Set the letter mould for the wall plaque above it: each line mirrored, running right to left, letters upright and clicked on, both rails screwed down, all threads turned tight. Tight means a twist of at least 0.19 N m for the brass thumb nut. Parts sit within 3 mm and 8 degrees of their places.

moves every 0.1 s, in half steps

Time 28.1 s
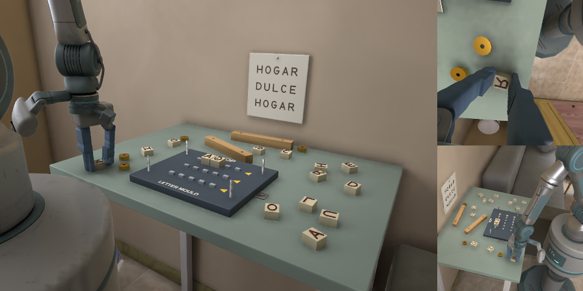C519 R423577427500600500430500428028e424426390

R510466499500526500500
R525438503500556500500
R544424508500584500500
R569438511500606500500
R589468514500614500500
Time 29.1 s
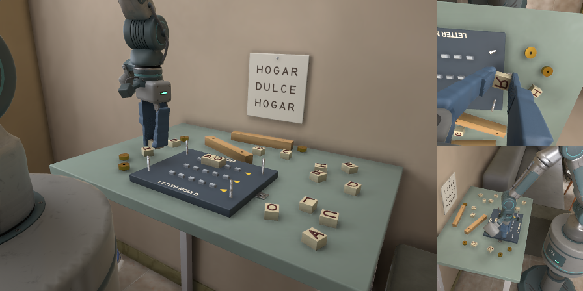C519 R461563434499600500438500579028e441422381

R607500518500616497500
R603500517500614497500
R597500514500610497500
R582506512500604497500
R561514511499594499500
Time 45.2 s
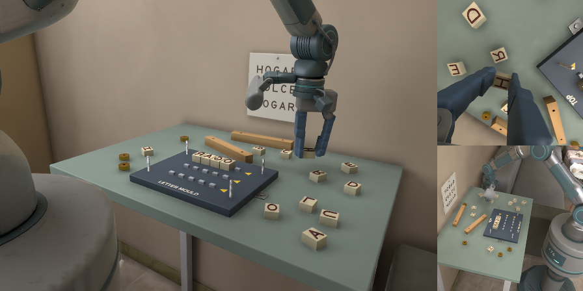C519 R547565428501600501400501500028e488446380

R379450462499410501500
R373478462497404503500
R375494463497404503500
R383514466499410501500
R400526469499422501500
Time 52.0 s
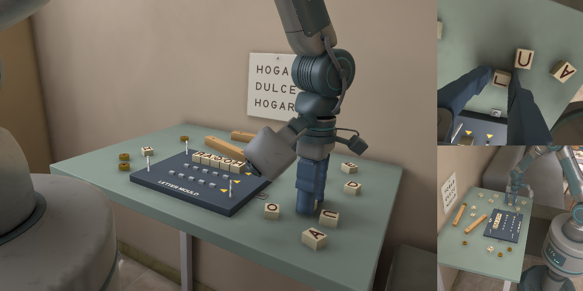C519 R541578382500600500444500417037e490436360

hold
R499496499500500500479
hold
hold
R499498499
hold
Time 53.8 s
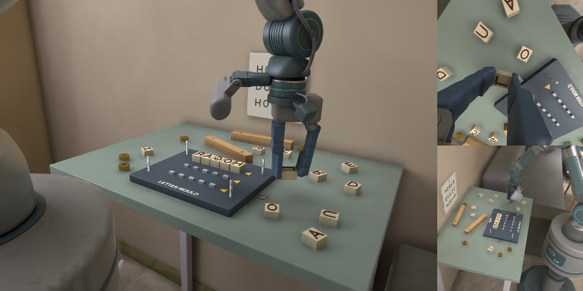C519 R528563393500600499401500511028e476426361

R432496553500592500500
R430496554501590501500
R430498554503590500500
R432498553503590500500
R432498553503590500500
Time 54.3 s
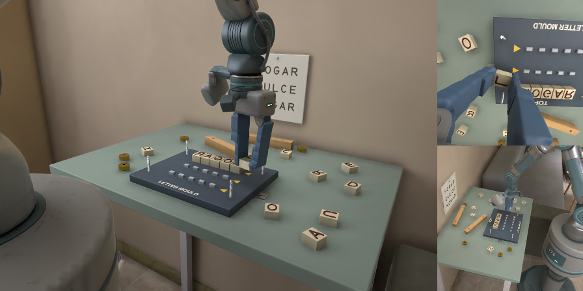C519 R511563407501600499438501578028e468424368

R433498552501590501500
R436498549501590501500
R444498543500592500500
R453498535501596499500
R464506526501596499500
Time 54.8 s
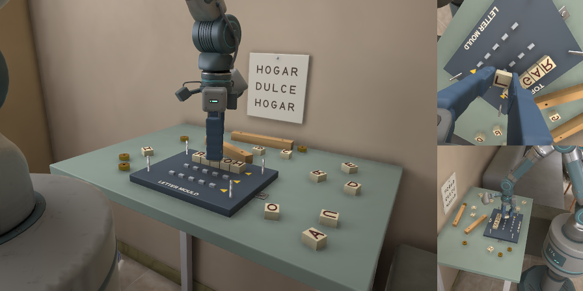C519 R497564418501600499515501599028e460424374

R474512517501590501500
R486512508501566501500
R494508503500540500500
hold
R499500499500506500500
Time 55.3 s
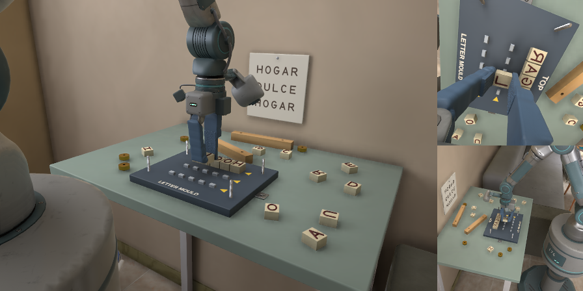C519 R494566420500600499553501585028e460425376

hold
hold
hold
R496506499501500499500
R496516499503502497500
R496520499
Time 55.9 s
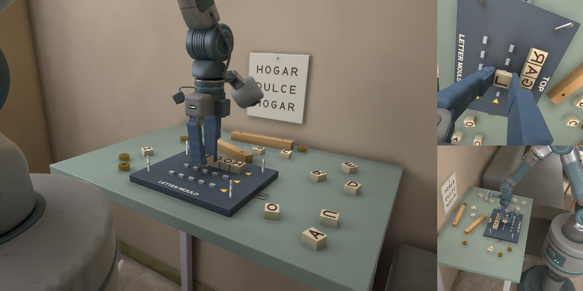C519 R494568420501600500554500584028e461426377

R499518499
R499516499
R499516499
R499520499
R499524499
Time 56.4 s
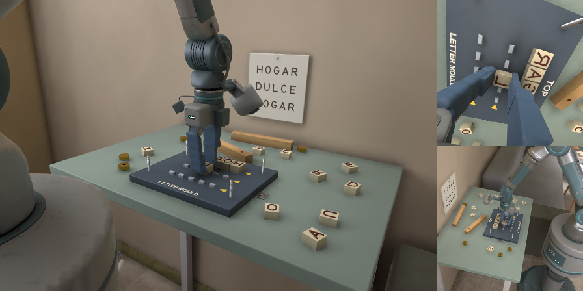C519 R494573420501600500555499584028e463428380

R497520497
R497516497
R497506497
R497494497
R497492497
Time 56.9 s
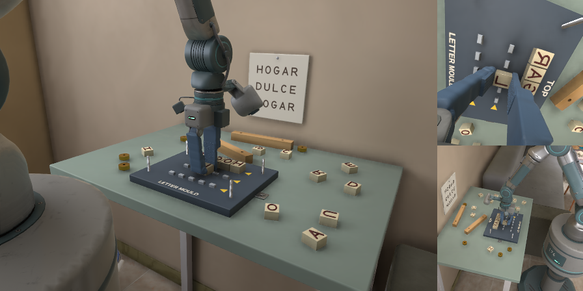C519 R494573420501600501555499584028e463428380

hold
hold
R497496497500500500500
hold
hold
hold
R499498499
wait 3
R499498499500500500510
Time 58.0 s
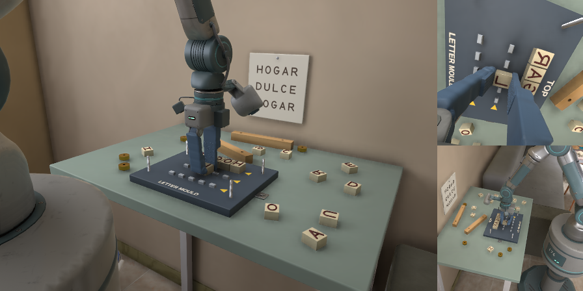C519 R494573420501600501555499584028e463428380

R499498499500500500509
hold
hold
R499492496
R500478497
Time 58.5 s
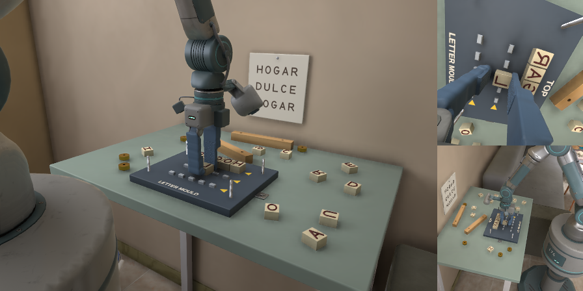C519 R494572420501600501555499584037e462428380

R506456494500504500500
R524430479500516500500
R547416457500530500500
R574430433500550500500
R591454419499566501500
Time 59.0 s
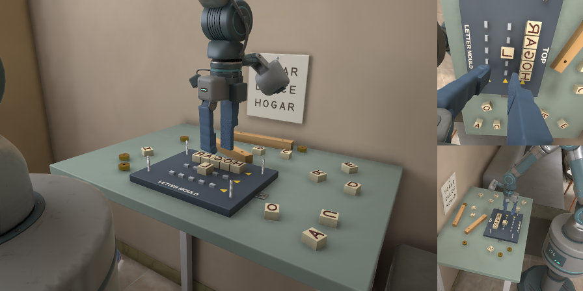C519 R505557411501600501574499567037e460421368

R601480412499576501500
R606492411499580501500
R603500408497582500500
R604502409499580499500
R603514408499578499500
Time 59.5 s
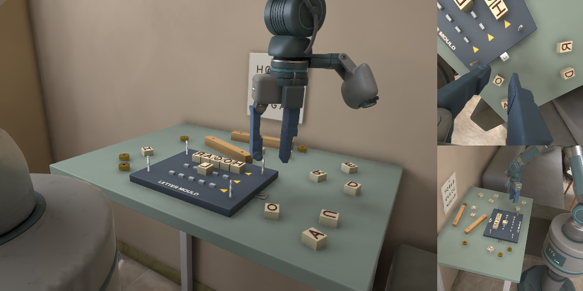C519 R531555389499600501600500504037e472423358

R601530409499574499500
R597554413497566500500
R586566425496554499500
R559556445497534497500
R531534469499518496500
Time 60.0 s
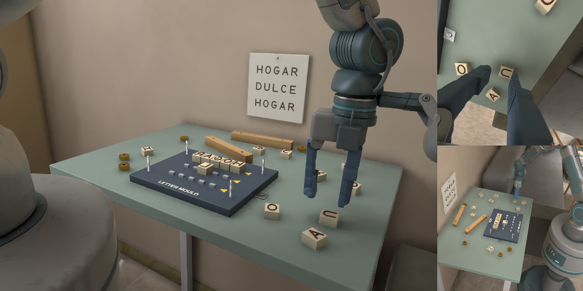C519 R552568372499600500591501459037e490433352

R510514487500506497500
hold
hold
R500498500
hold
R499504499
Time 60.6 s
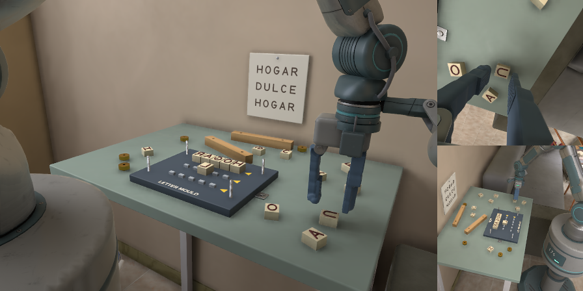C519 R553569371500600500591500457037e491435352

R494514497
R494524497
R496528496
R497528497
R499522499
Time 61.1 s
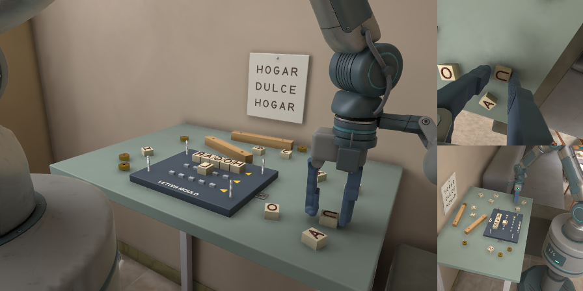C519 R552576371500600500591500458037e494438352

R497514500
R497506500
R497502500
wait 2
R499496499500500500479
hold
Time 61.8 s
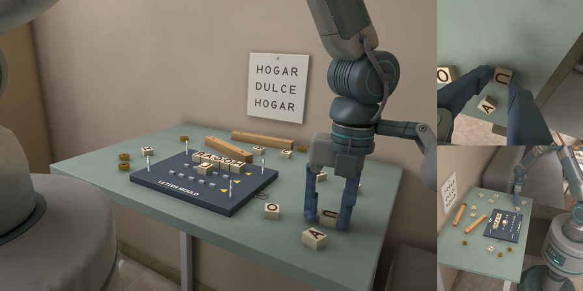C519 R552577371500600500591500458037e495439353

hold
hold
hold
hold
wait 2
R490484504500496500500
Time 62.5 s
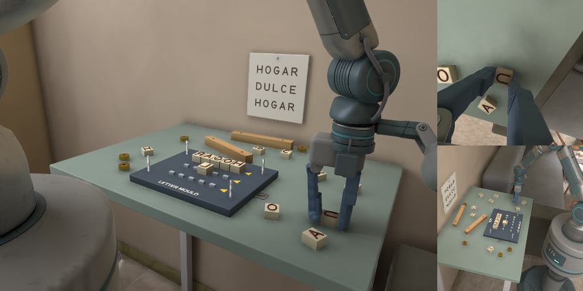C519 R552577371500600500591500458028e495439353

R479464515500488500500
R454438539500470500500
R430426560500450500500
R410440577500432500500
R402468585500422500500
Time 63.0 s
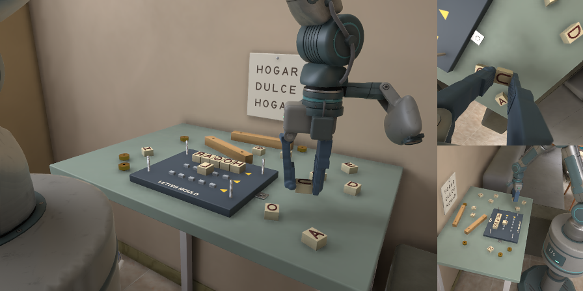C519 R539564382501600499599499488028e482428357

R399490588500416503500
R399496588500414503500
R399498588503412503500
R399502588503412503500
R404508582501420501500
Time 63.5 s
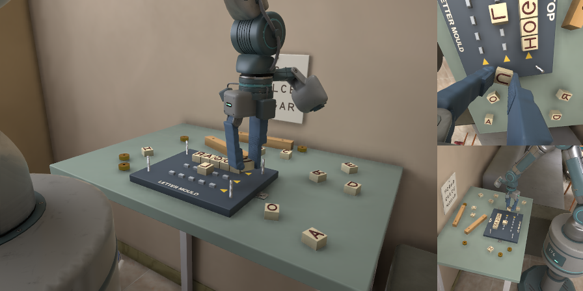C519 R514563404501600499580500560028e468424367

R414514573501432501500
R439514549501454501500
R467510527503476503500
R487504510503490503500
R496500501
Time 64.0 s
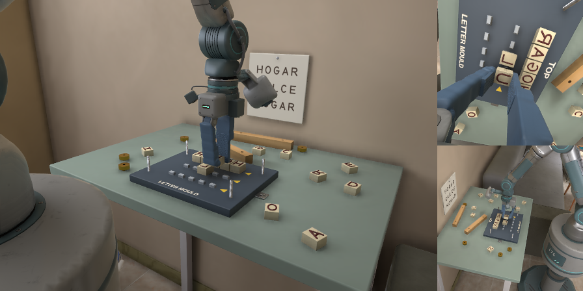C519 R501566416500600500554500584028e464425374

R499498499500500500500
hold
hold
hold
R497506497501500499500
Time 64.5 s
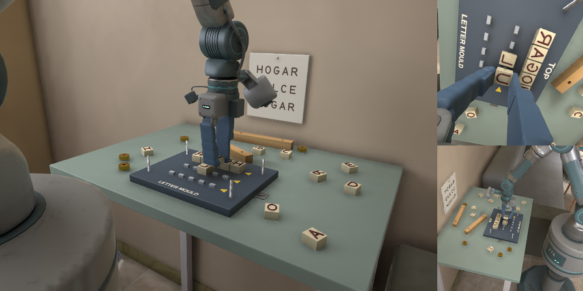C519 R501567416500600500554500584028e464425374

R497516497
R497522497
R499520499
R499516499
R499514499
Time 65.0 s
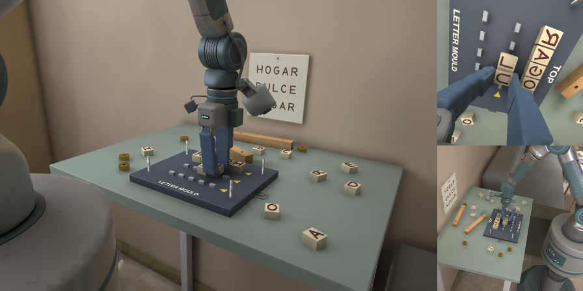C519 R501572416501600500554500584028e466428377

R499520499
R499522499
R499520499501502499500
R499518499
R499506499
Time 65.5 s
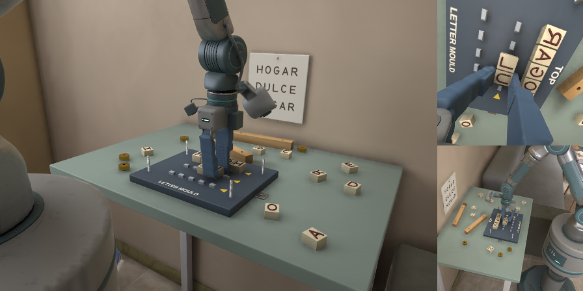C519 R501573416501600500554499584028e467429378

R499496499
R499494499
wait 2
R499494499500500500510
R499494499500500500509
hold
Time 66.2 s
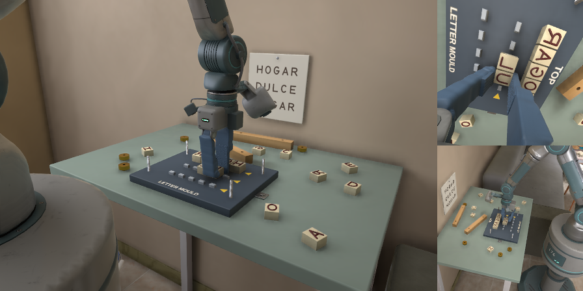C519 R501573416501600501554499584033e466428377

R497494497
R500488497
R499474499
R501454499500494500500
R503436497500484500500
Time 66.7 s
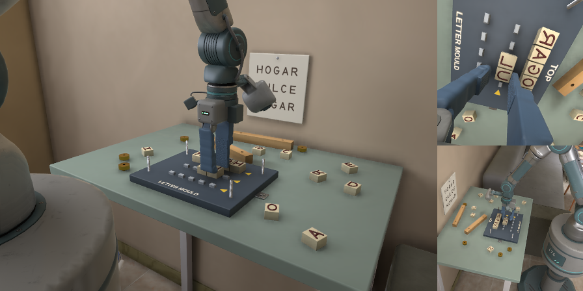C519 R501568416501600501553499585037e464426375

R513438496500460500500
R524460493500432500500
R545484489499410499500
R565496487499404499500
R582498481500404500500
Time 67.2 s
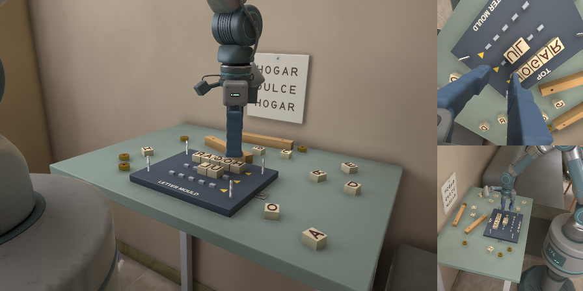C519 R510560414501600500496500600037e465424370

R591498478500404500500
R596498476499404499500
R599498476499404499500
R601498477499404499500
R601498477500402500500
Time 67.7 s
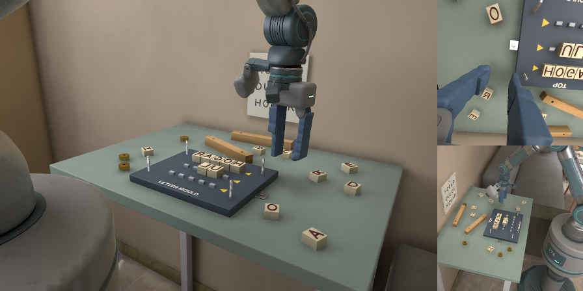C519 R534560410500600500423500564037e478431369

R598498477500402500500
R598498477500402497500
R594500478500400497500
R589502480500398497500
R575516482499398499500
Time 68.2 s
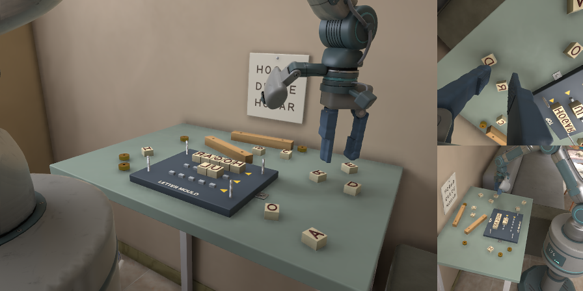C519 R559560405500600500402500482037e491441367

R555536485499398499500
R534546489499412499500
R517538495500440497500
R506520497500468497500
hold
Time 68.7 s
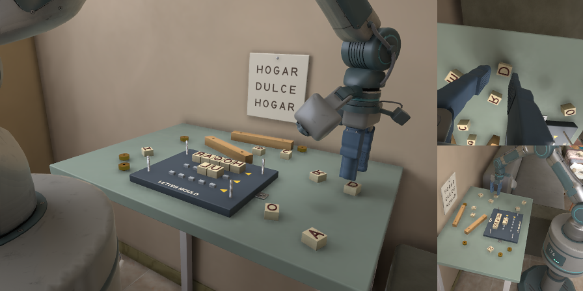C519 R568569403500600500432500427037e499449368

R500498497500496500500
hold
hold
R499506496
R497516494
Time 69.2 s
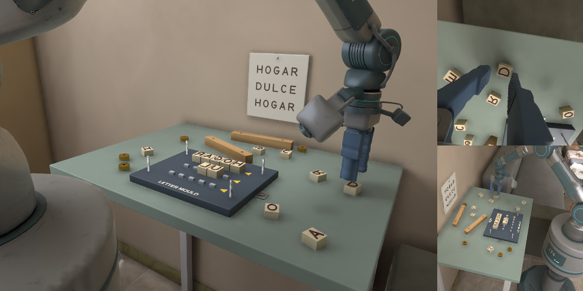C519 R568570403500600500433500426037e499450368

R497526494
R499530496
R500526497
R501518499
R499510499
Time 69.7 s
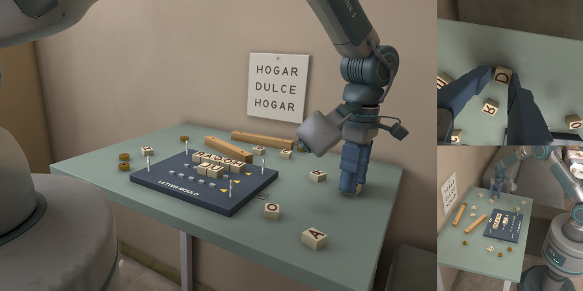C519 R568577402500600500433499426037e501454369

R499504499
hold
R499496499501500499479
hold
hold
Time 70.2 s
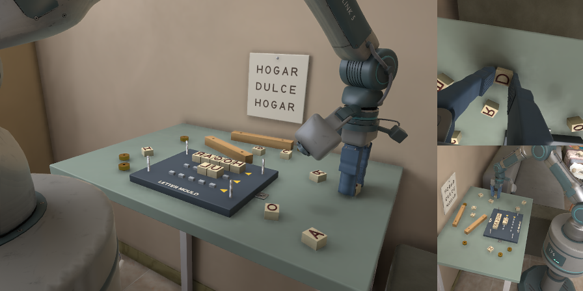C519 R568577402500600500433500426029e501454369

hold
hold
hold
R497482500500512500500
R493464499500526500500
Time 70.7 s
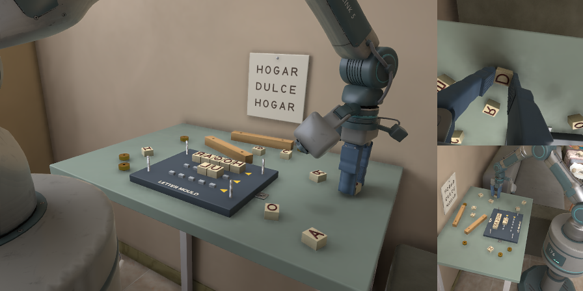C519 R568576403500600500429500429028e501453369

R482434501500556500500
R469418502500582500500
R450426507500598500500
R433452509501602501500
R416478512501602501500
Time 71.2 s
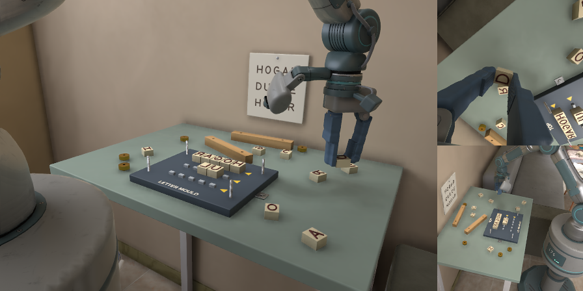C519 R557561404501600500400501497028e491441367

R409490513501602501500
R404496513501600501500
R404496513501598501500
R402496515501598501500
R402498515501598501500
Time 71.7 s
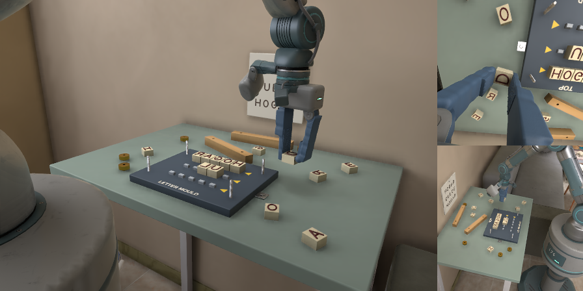C519 R533561408501600500433501575028e478431368

R404498513501598501500
R407498513501596501500
R414498512501596501500
R424500511500598500500
R441514508499598501500
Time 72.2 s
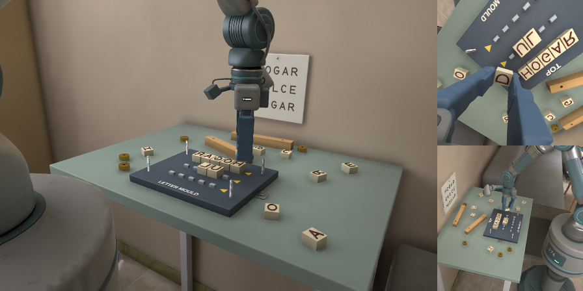C519 R511561411501600500512500599028e467424369

R458526505501594501500
R476528501501570501500
R487518501500542500500
R493508499500518500500
hold
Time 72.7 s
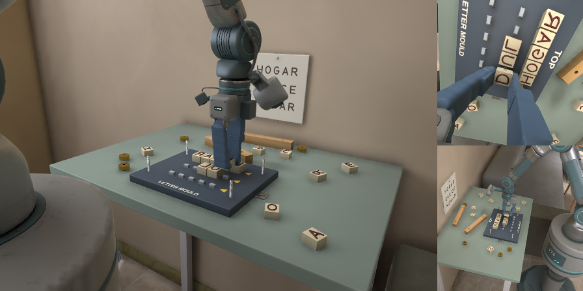C519 R507567412500600500554500584028e467426372

hold
R500498497500500500500
hold
R499502499
R497510497501500499500
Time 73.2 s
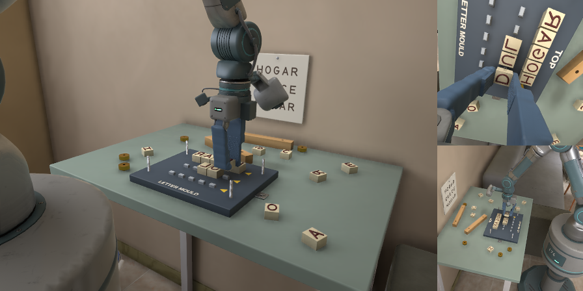C519 R507567412500600500554500584028e467426372

R497518497
R499520499
R500518500
R499516499
R499516499501500499500
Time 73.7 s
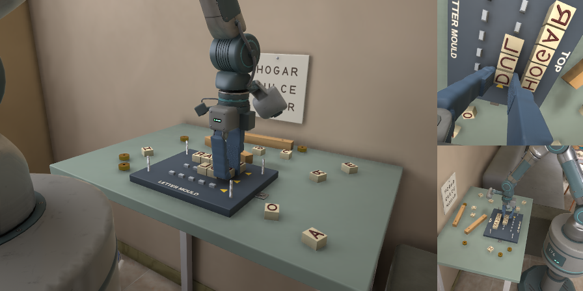C519 R507572412501600500554500584028e469428375

R497520497
R497520497
R500520497
R500512497
R500500497
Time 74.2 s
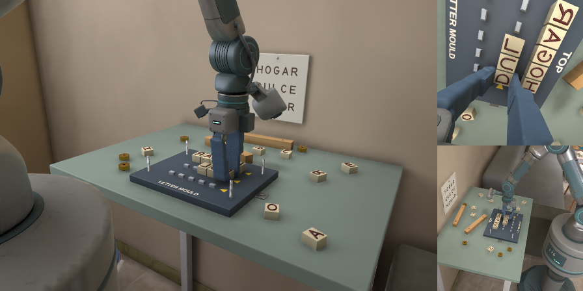C519 R506573412501600501554499584028e470429375

R500494497
hold
hold
R500492497500500500510
R500492497500500500509
hold
